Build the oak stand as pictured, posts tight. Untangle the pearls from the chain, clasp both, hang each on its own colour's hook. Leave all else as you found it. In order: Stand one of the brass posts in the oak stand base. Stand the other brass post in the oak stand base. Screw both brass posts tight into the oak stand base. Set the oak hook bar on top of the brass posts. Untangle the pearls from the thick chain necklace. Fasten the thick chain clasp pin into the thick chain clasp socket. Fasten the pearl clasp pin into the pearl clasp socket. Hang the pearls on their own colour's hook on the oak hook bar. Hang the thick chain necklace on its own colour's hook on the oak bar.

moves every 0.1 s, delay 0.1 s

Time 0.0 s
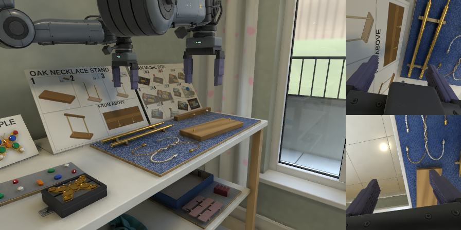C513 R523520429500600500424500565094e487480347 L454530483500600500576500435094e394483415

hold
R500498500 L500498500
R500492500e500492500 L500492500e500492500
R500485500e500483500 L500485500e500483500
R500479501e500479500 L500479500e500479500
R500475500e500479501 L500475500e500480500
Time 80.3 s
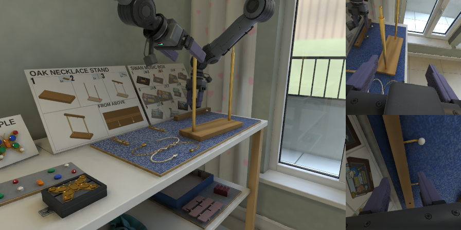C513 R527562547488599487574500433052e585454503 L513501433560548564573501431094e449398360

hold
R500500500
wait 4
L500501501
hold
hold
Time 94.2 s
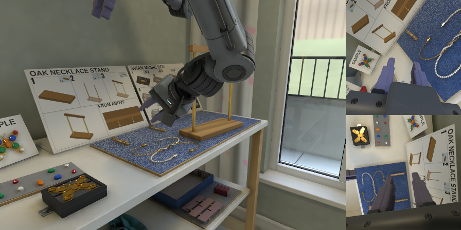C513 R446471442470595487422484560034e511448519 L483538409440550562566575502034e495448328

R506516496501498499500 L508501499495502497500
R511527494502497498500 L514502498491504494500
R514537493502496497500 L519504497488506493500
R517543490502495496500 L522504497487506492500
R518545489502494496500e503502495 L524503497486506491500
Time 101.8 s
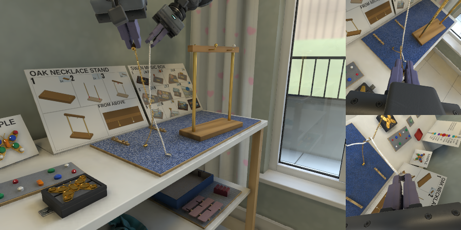C513 R481488454441567454434428479009e543409550 L478491392512566574599489494009e480397282

R500475502497490515500 L489465487511492490500
R501480506497491515500 L490475484510493490500
R501490513498493514500 L492489481510494491500
R502500520499495514500 L494502477509495492500
R503507524499496514500 L497509476508496492500
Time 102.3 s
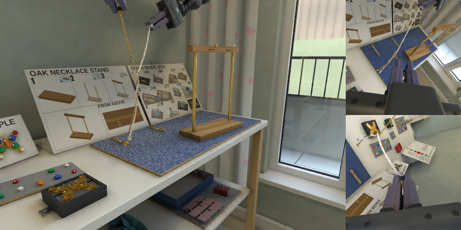C513 R481477457435547441461412473009e538399558 L472475384511548587596471503009e468378280

R503510524499496512500 L497510477507497493500
R503508519500497509500 L498509483505498494500
R502505512500498506500 L498506489503498496500
R501502506 L499503495
L500501498
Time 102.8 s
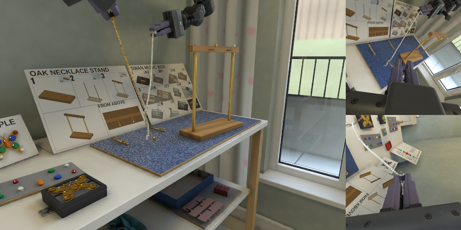C513 R483480468431533435481406472009e536397559 L470479373511536593591459505009e469380279

hold
hold
hold
hold
hold
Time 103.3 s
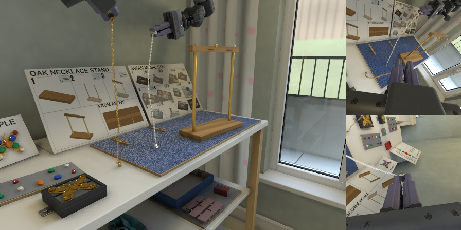C513 R483480468431533435482406472009e536396560 L470479373511536593591459505009e469380279

hold
hold
hold
hold
hold
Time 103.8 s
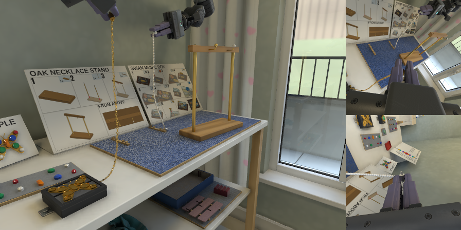C513 R483480468431533435482406472009e536396560 L470479373511536593591459505009e469380279

hold
hold
hold
hold
hold
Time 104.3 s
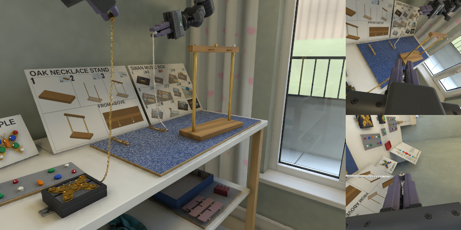C513 R483480468431533435482406472009e536396560 L470479373511536593591459505009e469380279

hold
hold
hold
hold
hold
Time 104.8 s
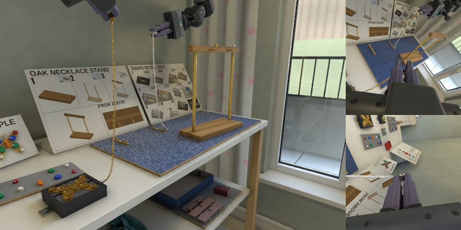C513 R483480468431533435482406472009e536396560 L470479373511536593591459505009e469380279

hold
hold
hold
hold
hold
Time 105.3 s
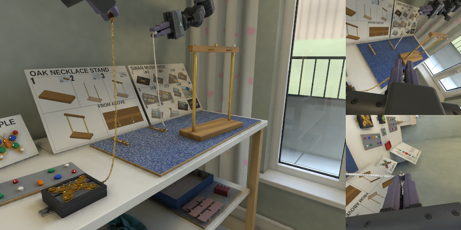C513 R483480468431533435482406472009e536396560 L470479373511536593591459505009e469380279

hold
hold
hold
hold
hold
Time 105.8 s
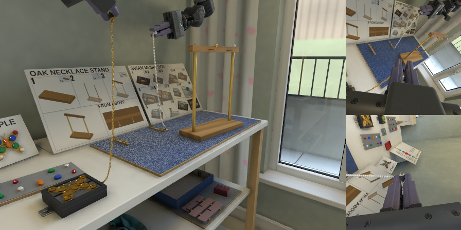C513 R483480468431533435482406472009e536396560 L470479373511536593591459505009e469380279

hold
hold
hold
hold
R500500499
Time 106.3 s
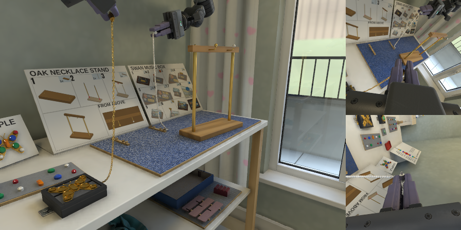C513 R483480468431533435482406472009e536396560 L470479373511536593591459505009e469380279

R502497497502501501500 L502499503500499499500
R504494495505503502500 L503498507501498498500
R508489492508505503500 L506496512502496497500
R510484489511506504500 L508494517503495496500
R512483487513507505500 L509492519504494495500
